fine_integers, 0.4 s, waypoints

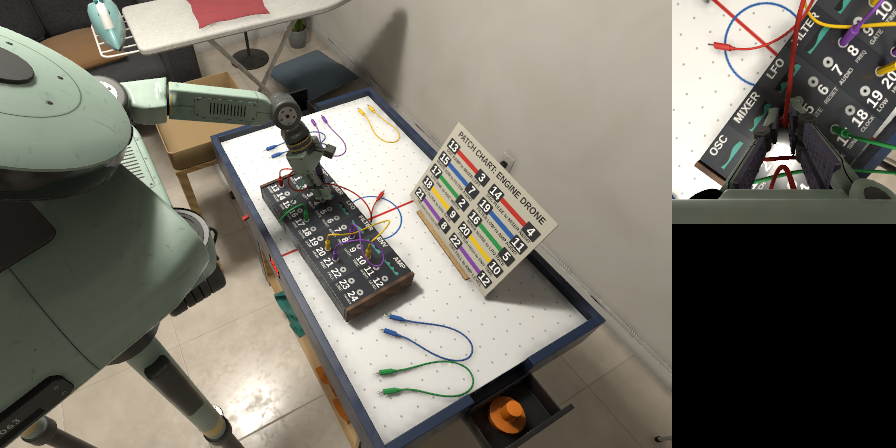R 658 63 848, 13 -36 -93, -94 -34 0, 11. Base. Camera 103 -459 1660, 47 41 -78, 66 -75 0
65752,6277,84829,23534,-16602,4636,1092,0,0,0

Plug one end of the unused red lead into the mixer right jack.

65667,6370,84281,23625,-16684,4560,105,-3,-16,-3
